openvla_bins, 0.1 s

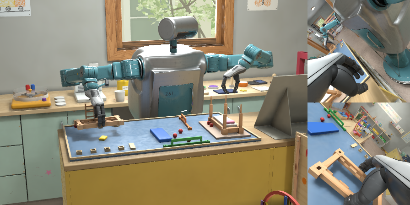R -241 80 1879, 1 97 24, 34 22 -91, 77, tips 15 2 124, 23 94 126, 6 94 125. L 393 -59 2193, 1 97 24, 99 -5 16, 22, tips 15 -28 124, 23 -65 125, 6 -65 125. Base. Camera 591, -1 -97 -24

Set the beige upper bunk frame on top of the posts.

145 120 128 128 118 126 164 128 128 128 128 128 128 128 128 128 128 128 128 128 128 128 59 128 128 128 128 128 128 128 128 128 128 128 128
